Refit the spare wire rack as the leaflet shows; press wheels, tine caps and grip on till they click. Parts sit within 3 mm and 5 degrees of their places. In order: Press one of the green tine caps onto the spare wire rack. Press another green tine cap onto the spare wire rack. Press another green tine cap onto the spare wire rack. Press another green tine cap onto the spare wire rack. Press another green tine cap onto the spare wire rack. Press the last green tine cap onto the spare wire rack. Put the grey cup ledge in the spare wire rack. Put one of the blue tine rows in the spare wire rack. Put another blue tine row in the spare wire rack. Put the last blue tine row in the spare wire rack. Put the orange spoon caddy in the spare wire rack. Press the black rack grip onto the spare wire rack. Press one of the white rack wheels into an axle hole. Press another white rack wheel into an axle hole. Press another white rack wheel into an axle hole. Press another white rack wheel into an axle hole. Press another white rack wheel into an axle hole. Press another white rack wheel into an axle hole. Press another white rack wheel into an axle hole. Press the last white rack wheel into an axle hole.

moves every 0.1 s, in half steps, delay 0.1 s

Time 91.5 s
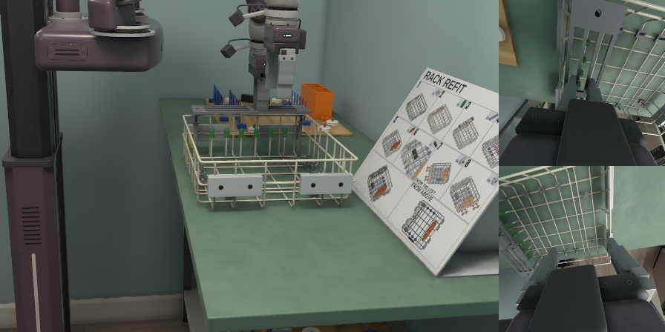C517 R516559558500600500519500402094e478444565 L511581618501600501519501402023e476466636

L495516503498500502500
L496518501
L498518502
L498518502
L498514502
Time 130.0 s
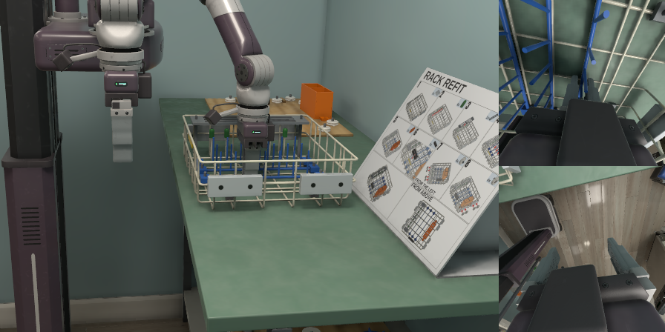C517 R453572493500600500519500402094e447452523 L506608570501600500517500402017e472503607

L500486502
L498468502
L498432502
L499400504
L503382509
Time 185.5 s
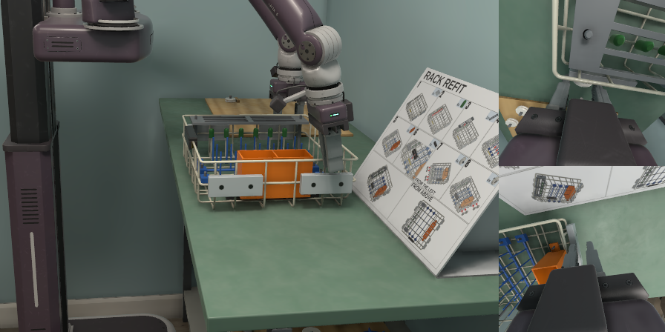C517 R544590535520598504519500402020e487489562 L530600643500600499402500481044e481496664

hold
R498492498 L496496510
R499484492 L495488517
R496456497 L493460519
R496432511 L486428524
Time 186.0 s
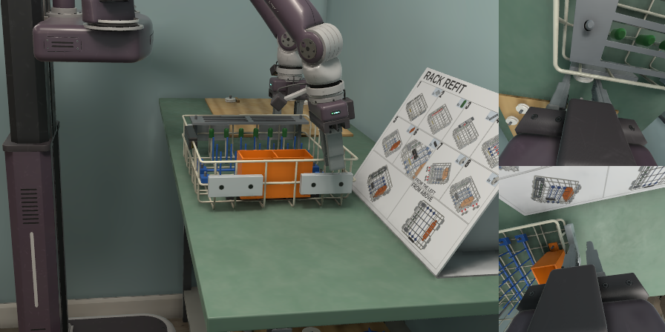C517 R544588534520598504519500402020e487489562 L529598645500600499402500481044e481495665

R492438543498496502500 L469394551
R488460579499492504500 L451380585502498500500
R485482611499490504500e498466557 L438400609
R484492629499488504500e494472568 L433436618502498502509
R482498637499486506500e498476573 L430468622502498502500
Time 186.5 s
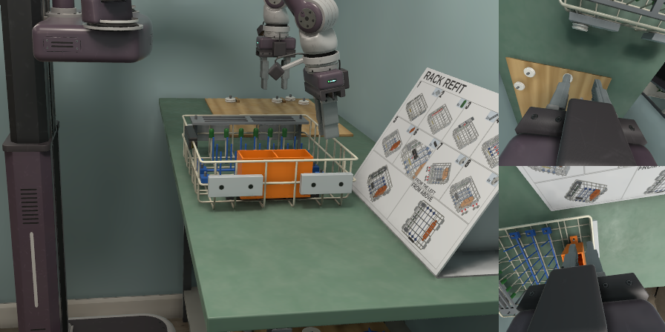C517 R542578552518598503525499403020e484476571 L519574664502600499402501480044e473468675

R482500637499486506500 L430488622
R482500637499486506500 L430496622504498503500
R482498637501486506500 L428498622
R482498639501486506500 L428498622
R482498639499486506500 L431498620502498500500
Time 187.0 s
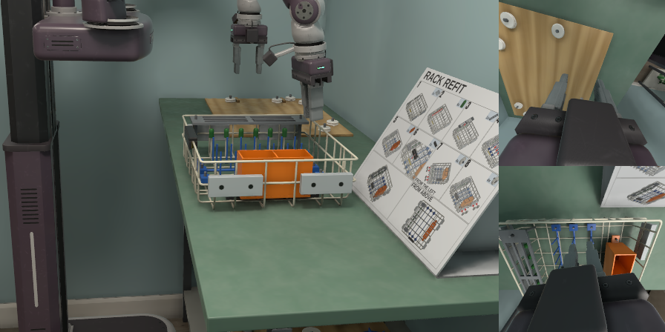C517 R538578587512599503537499407020e483469590 L501571695501600499402501479053e464455693

R482498639499484506500 L433498616504496501500
R482498637499486506500 L439498605
R482500639501486506500 L454498577
R482498637501486504500 L472498546
R483498635499486504500 L486498520
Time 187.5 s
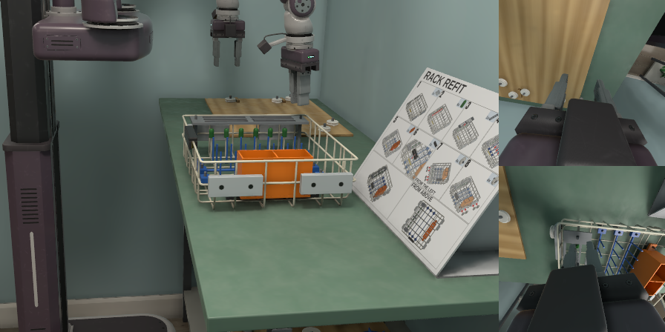C517 R533578623507600502548499413020e483468610 L486571720501600500403501477053e457451709

R483500635499486504500
R482502637499486506500
R482510637499486506500
R483538635499486504500
R484566629499486504500
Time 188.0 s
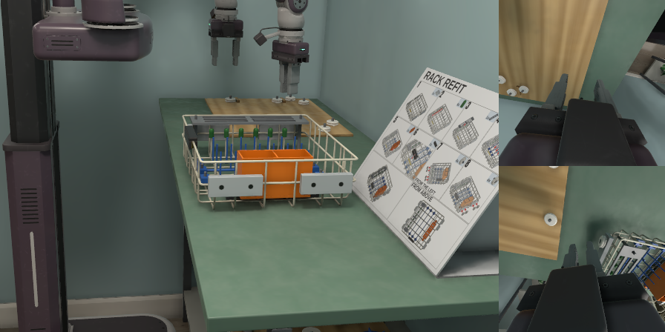C517 R529579659502600500559498419020e482474631 L486571722501600501403501477053e456451710

R486586605501488504500
R489590575502492502500
R493568539
R498540514
R500516500
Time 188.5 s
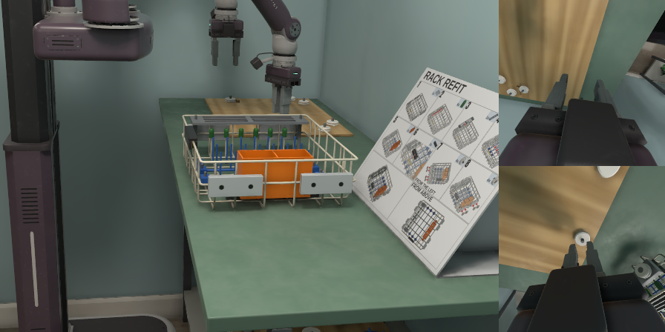C517 R526599679499600498565499424020e484496646 L486571722500600501403501477053e456451710

hold
hold
hold
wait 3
R499498496 L499498494
R499500494
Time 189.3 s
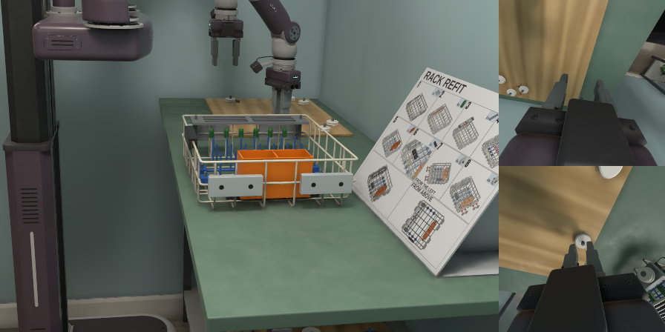C517 R526600679500600499565500424020e484498646 L486571722500600501403501477053e456451710

hold
hold
hold
R498514498
R498530498500498498500
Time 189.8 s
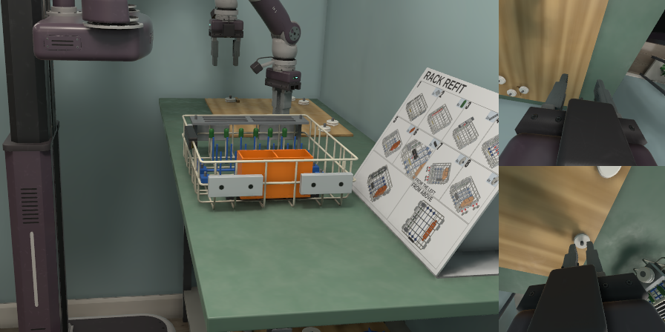C517 R526601679500600499565500424020e485498646 L486571721500600501403501477053e456451710

R500534498
R500526498
R499514496
R498502498
hold
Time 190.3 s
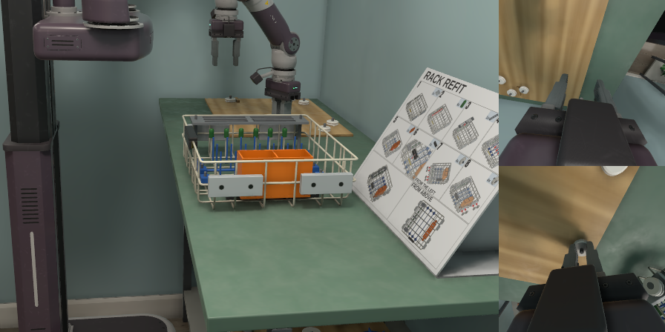C517 R527608679501600499565499424020e485504647 L486571721500600501403501477053e456451710

hold
R498498498500500500480
hold
hold
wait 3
R488488498506504503500
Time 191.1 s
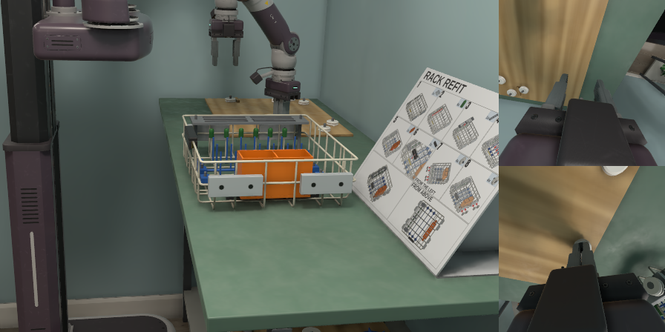C517 R526607679501600499565499424007e485504647 L486571721500600501403501477053e456451710

R476470500512510510500 L499496496498500500500
R449432501531522522500 L500482486494500499500
R422396503547532533500 L503468468484500497500
R408370504561538535500 L510466433463502494500
R406362506567540534500e450404414 L517468399439504487500e493498503
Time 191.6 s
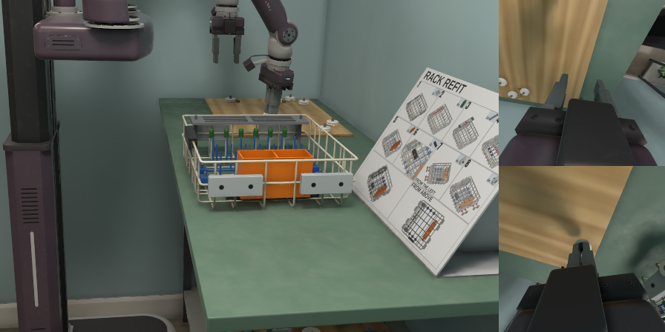C517 R517595679489597520552522418007e483488640 L486568719501600495403500477053e454449709

R412376507568540530500 L527476381428506483500
R422400507565536525500e469472456 L529482381424506483500e513546518
R446436505550526515500 L523488413442504486500
R471468501529516507500 L517492450463500492500
R486488500514508502500 L506494479481500495500
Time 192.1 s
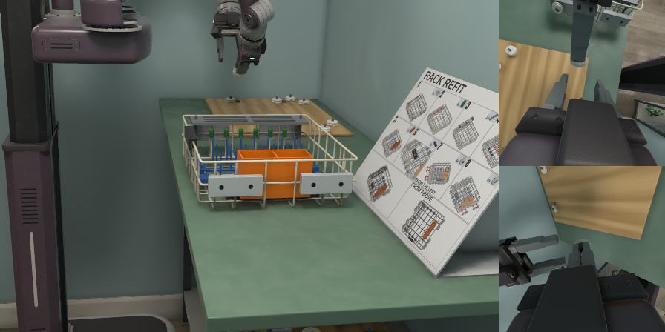C517 R496568680485570570515572432007e471470622 L492563692510582444402500482053e455455712

R494498499506502501500
R496498499
hold
hold
hold
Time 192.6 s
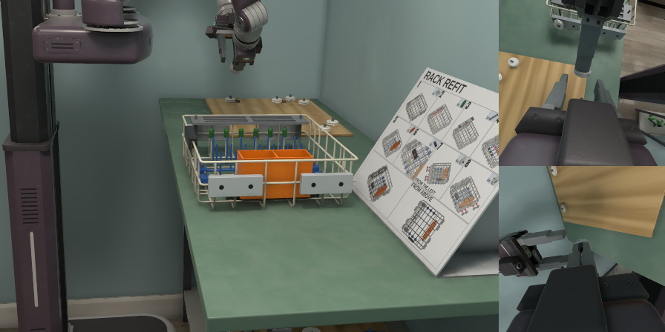C517 R494567680487565575512576436007e470470621 L493562690512577437402500482053e456457713

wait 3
L500508488
L502520478
L502530474502500500500
L502530474
L501520480
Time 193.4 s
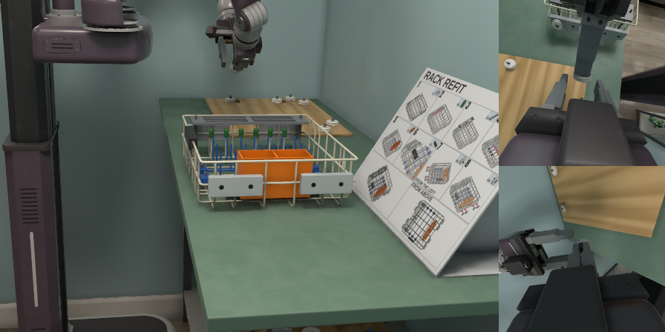C517 R494567680487565575512576436007e470470621 L494566686511577437402500482053e459460712

L500508490
hold
hold
hold
L498498498500500500460
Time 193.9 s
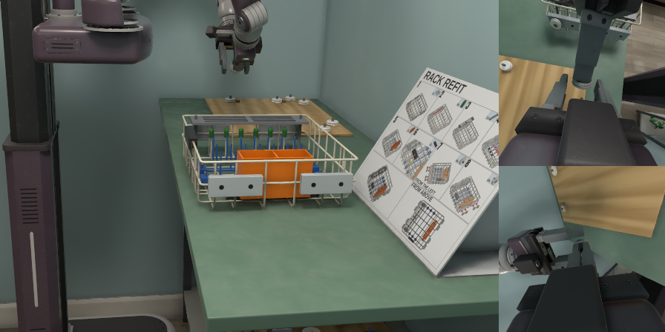C517 R494567680487565575512576436007e470470621 L494569684511577438402500482053e460462711

L498498498500500500460
L498498498500500500460
hold
hold
hold
R498498500500500500513
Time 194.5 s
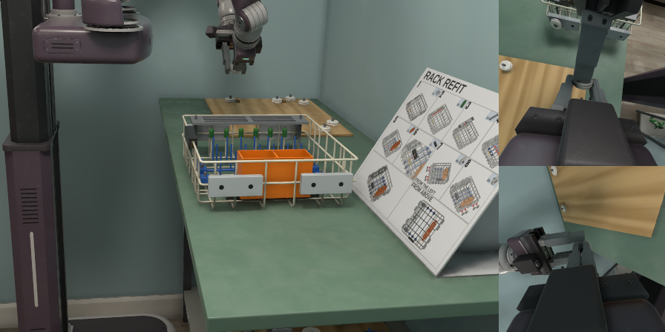C517 R494567680486565575512576436007e470470621 L494569684511577438402500482035e460462711

hold
L498500500
hold
hold
hold
R500488486
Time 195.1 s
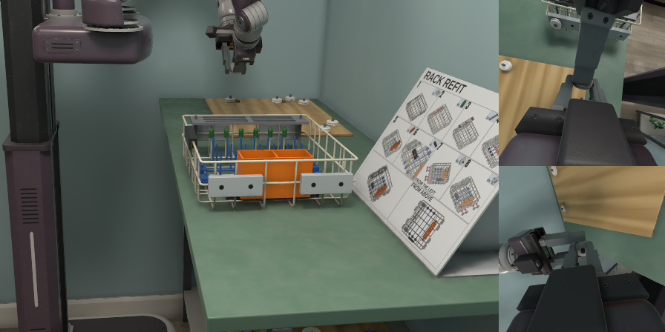C517 R494567680486565575512576436020e470470621 L494569684511577437402500482035e460462711

R503478470 L499498494502500500500
R506480456498500500500 L508500477510500500500
R510486445494500499500 L520504455522500502500
R518494418486500498500 L535508427537500506500
R525500391480500497500 L547516407549500511500
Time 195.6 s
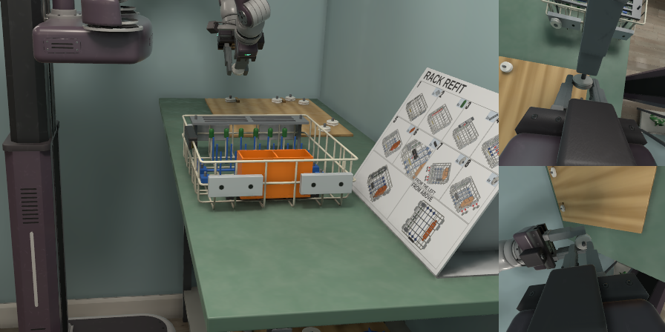C517 R496563673487566574512575435020e470466616 L497570679511582443402500482035e461460705

R529504379478500498500 L550538401549498509500
R529506379478500498500 L549560403548498506500
R529506379478500496500 L548580409546498506500
R530506371476500496500 L543594414544500506500
R531502365474500496500 L531594436534500502500
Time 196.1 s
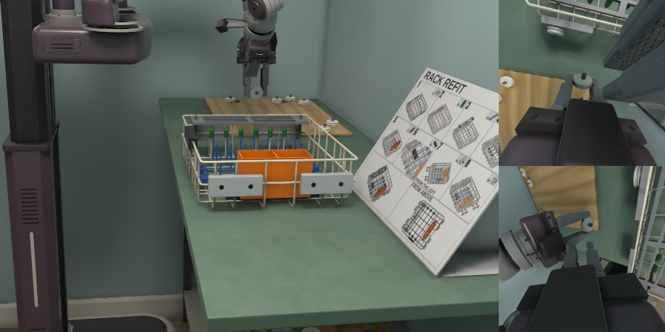C517 R504564643489578562514563423018e471461604 L510583655502599483402499481035e473467675

R532504361472500497500 L516580464520500499500
R532502363472498497500 L504552489
R530504363472498497500 L500524502502500498500
R532502363472500495500
R532502361472500495500e518502452 Le498502500
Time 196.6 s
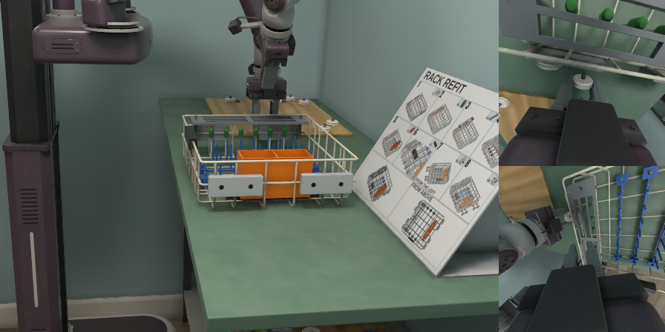C517 R513565607492589544516545412020e474460591 L515600645501600501402501481035e478485662

R532502359472500495500
R532502359472500497500
R532502361472500497500
R532500361472500495500
R532504361472500495500
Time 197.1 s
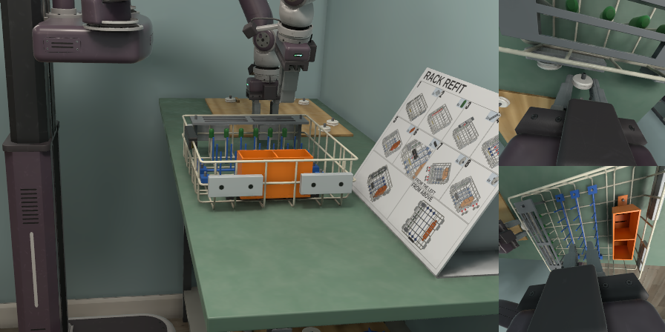C517 R522565571495597524518525405020e478463578 L515600645501600501402501481035e478485662

R532512361474500496500
R530536371474500496500
R528566385476500496500
R520588418482500497500
R510596455489500496500
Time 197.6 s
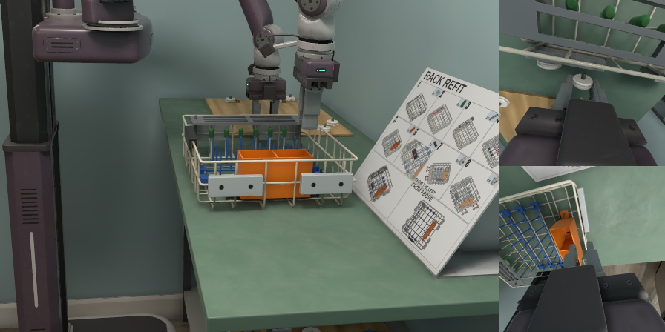C517 R531573537498600504518505402020e484476565 L515600645501600501402501481035e478485662

R503576482
R498548498
R498520502
R498506502
R498500502
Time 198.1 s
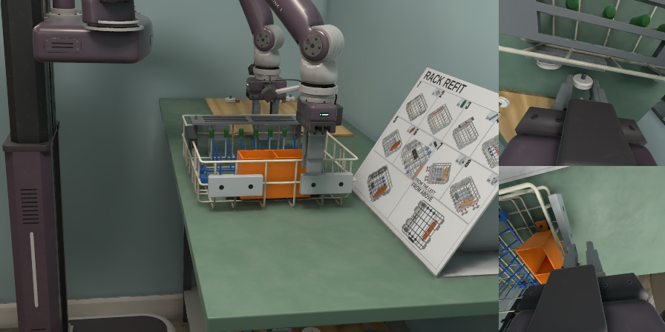C517 R533590531499600500519500402020e487489561 L515600645501600501402501481035e478485662

hold
hold
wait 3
R497496506 L497498506
hold
hold
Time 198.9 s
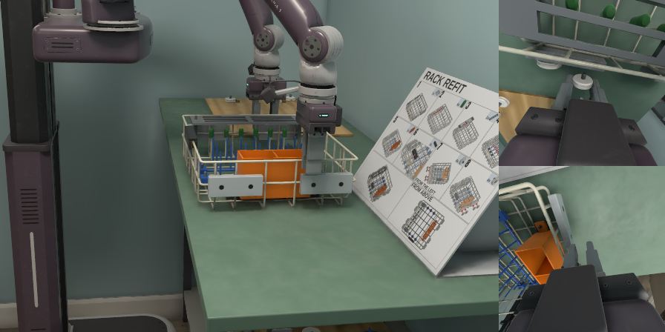C517 R533590531500600500519500402020e487489561 L515600646501600501402501481035e478485662

hold
L498498502
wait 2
R498498512 L500498490498498500500
R497498520 L500498478
R497496518 L500498478498500500500
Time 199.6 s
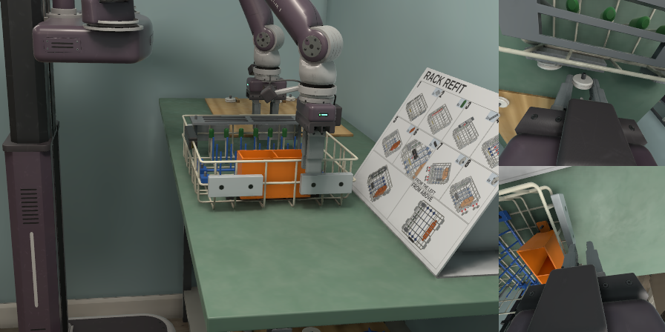C517 R533591532500600500519500402020e487489562 L515600644501600500402501480035e478485662

R496496511 L501498484498500500500
R497498508 L500496486
R497498506 L501496484
R496496510 L501498480
R496496513 L501498480
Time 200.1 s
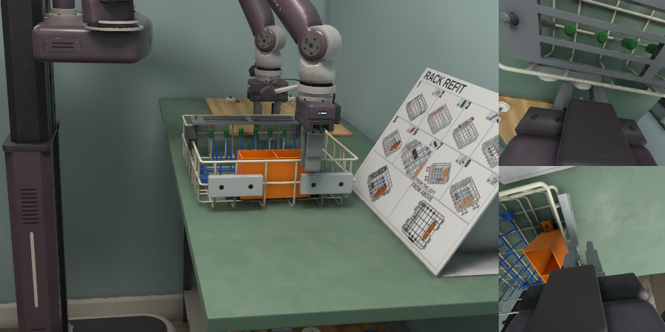C517 R533590534500600499519499402019e487488563 L516600639501600500402501480035e477487659

L500496486
R496498513502500502500 L501498484
hold
L500498486
R497498508 L499498492
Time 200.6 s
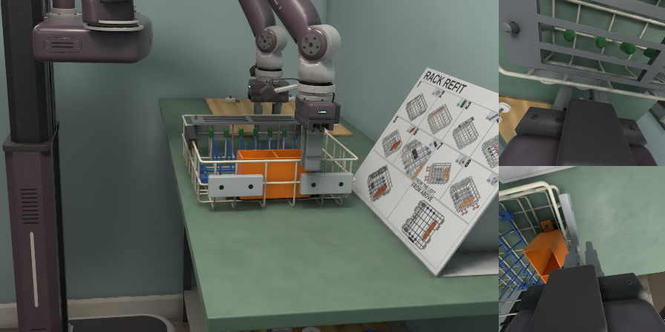C517 R532590535500600498519498402017e487487564 L516600639500600501402501480035e477488658

R497498504 L498498500
R498498500 L497498506
R498498498 L496498511
R496496497
R496496501
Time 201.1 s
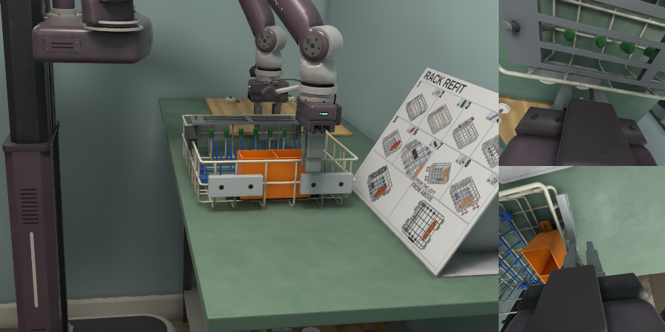C517 R533591533499600499519500402020e487488563 L516600639501600499402501481035e477487659

hold
hold
hold
hold
hold
L496498510500500500510
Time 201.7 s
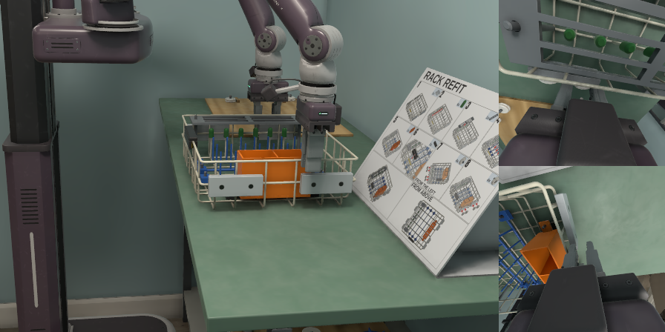C517 R533590534499600499519500402020e487488563 L516600639501600499402501480035e477487659

L496498510500500500509
hold
hold
hold
hold
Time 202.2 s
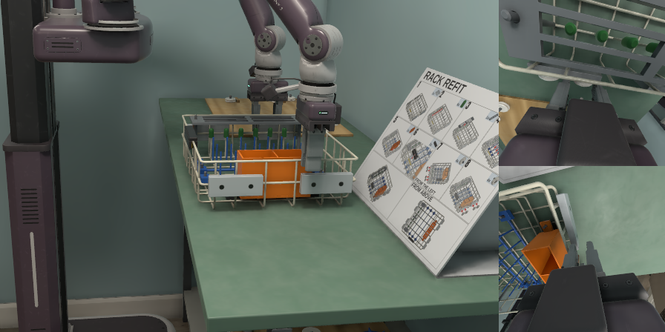C517 R533590534499600499519500402020e488488563 L516600641501600499402501480044e477487660

hold
R499492496 L496496510
R499482494 L495488517
R500458498 L493464519
R500438510500498498500 L491434519500498500500
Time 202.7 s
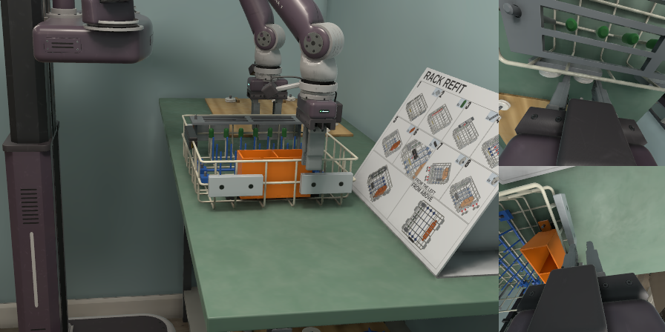C517 R533588533499600499519500402020e487488562 L516598642501600499402501480044e477486660

R505448541501496496500 L482398531502496500500
R511472577501492494500 L473378550502494500500
R517488611501490494500 L466378565502492502500
R522494630503488492500 L463394573502490502509
R523498636503486492500 L461430572502488502500
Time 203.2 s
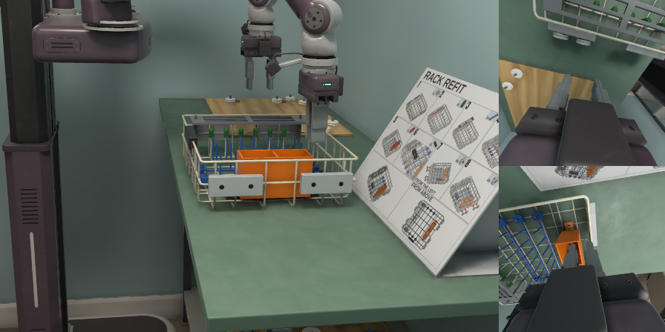C517 R536580550503600500525499403020e486477571 L510571653501600500403501476046e469463669

R523500636503488492500 L461466572502488502500
R525498636504488490500 L461488572502490502500
R525498638506486491500 L463494573500490500500
R523498638506486491500 L463498571490490496500
R521498636505488493500 L464498565479490492500
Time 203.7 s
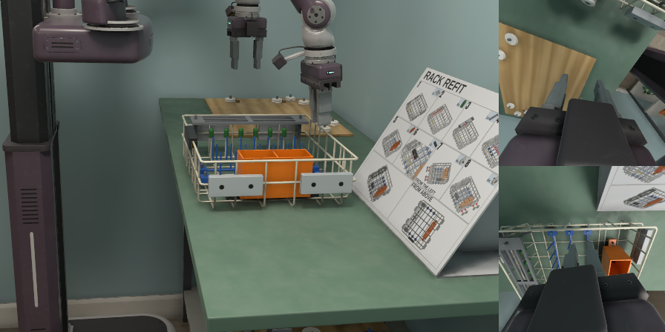C517 R543580586510599503536499407020e488472589 L501564672502600498406501466053e461450680

R518496619505490493500 L468496553468492488500
R515496598505490493500 L476494543460492483500
R513498588505490495500 L482494535455494480500
R515498598505490493500 L484494534449494477500
R520498619505488493500 L484490534442494474500
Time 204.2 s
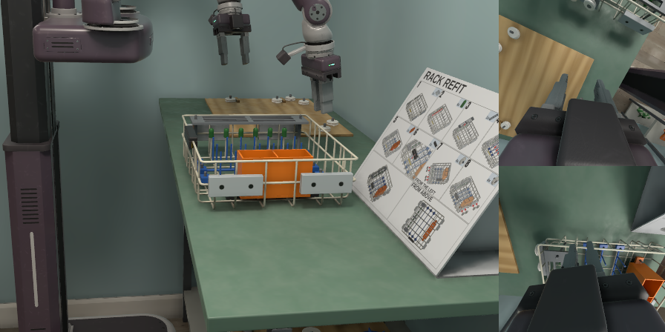C517 R547580613515599507545500410020e489473604 L494564684516592465409501459053e452449697

R523498634506488491500e506510538 L489490527455496478500e476540559
R524498640506488491500 L495492515476498488500
R523498638505488493500 L497496504490500496500
R523496636505486493500
R521502636506486491500
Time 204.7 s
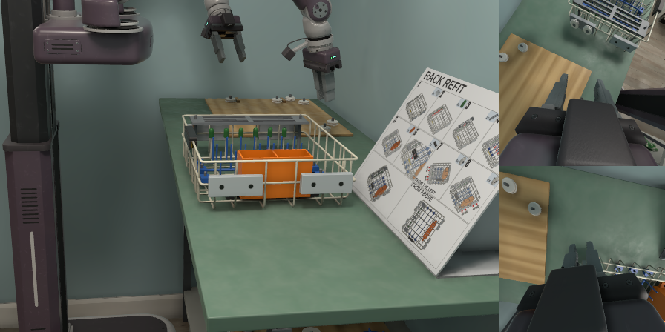C517 R553580648521597513554499416020e491478621 L492562689528577442410501457053e447456710

R523508636508486491500
R522532632508488491500
R521562625508488491500
R516580596505490493500
R510580559505494495500
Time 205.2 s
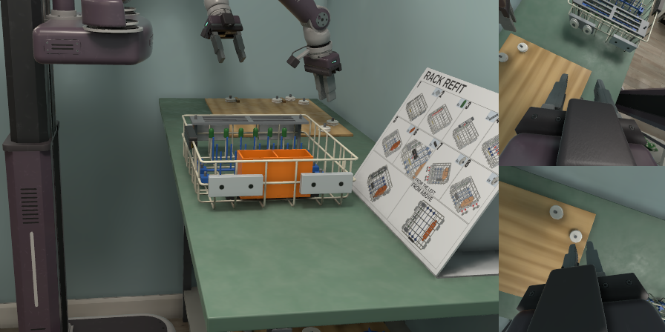C517 R559589682525595519563499423020e492496639 L492562689528577442410500457053e447456710

R503558527
R501530508
R500508498
hold
hold
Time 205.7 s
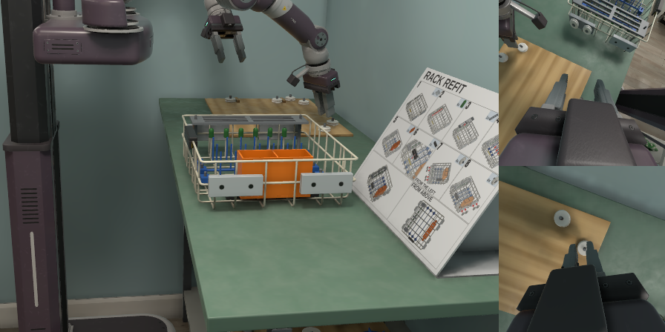C517 R560599688526594521565499424020e493513643 L492562689528577442410500457053e447456710

hold
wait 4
R497498495 L499500496
R497498493 L499500494
hold
hold
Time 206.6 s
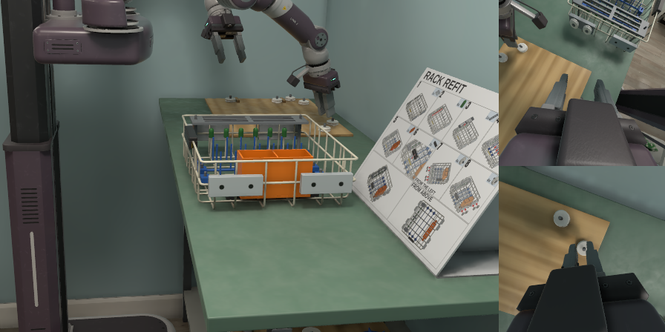C517 R560599687526594521564499424020e493512642 L492563689528577442410500457053e447456710

L496498497
hold
R498508498
R500524498500498500500
R500534498
R498530498
